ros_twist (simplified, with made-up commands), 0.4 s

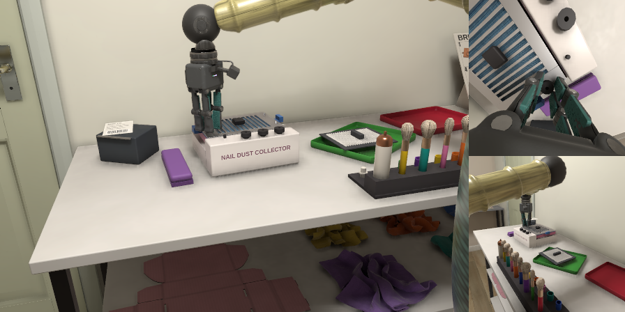R 799 98 107, 0 0 -100, -44 90 0, 22. Base. Camera -50 513 387, 81 -46 -37, -51 -86 -4

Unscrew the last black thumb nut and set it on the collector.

twist: {linear: {x: 0.002, y: -0.001, z: 0.000}, angular: {x: 0.01, y: -0.01, z: 0.42}}
gripper: {position: 0.018}
cmd_vel: {linear: {x: 0.000, y: 0.000}, angular: {z: 0.000}}
